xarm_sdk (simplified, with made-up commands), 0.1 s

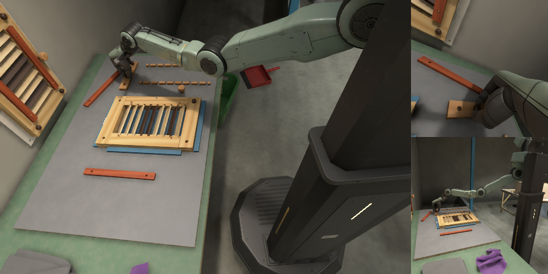R 539 691 49, 4 5 -100, 64 77 6, 6, tips 19 37 149, 21 73 150, 8 52 90, -13 49 79. Base. Camera -354 314 746, 58 5 -81, -5 -99 -10
arm.set_servo_cartesian([539.1, 691.2, 49.1, 176.5, -0.2, 140.4])
arm.set_gripper_position(45)
arm.move_thumb(19.4, 37.3, 148.9)
arm.move_index(21.0, 72.9, 150.5)
arm.move_middle(8.3, 52.2, 89.9)
arm.move_ring(-13.1, 48.6, 79.5)
base.move(0.0, 0.0, 0.0)

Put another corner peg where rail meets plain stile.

arm.set_servo_cartesian([539.2, 691.2, 48.8, 176.5, -0.2, 140.4])
arm.set_gripper_position(0)
arm.move_thumb(20.4, 46.3, 146.9)
arm.move_index(22.0, 67.9, 148.5)
arm.move_middle(8.3, 52.2, 86.9)
arm.move_ring(-13.1, 48.6, 76.5)
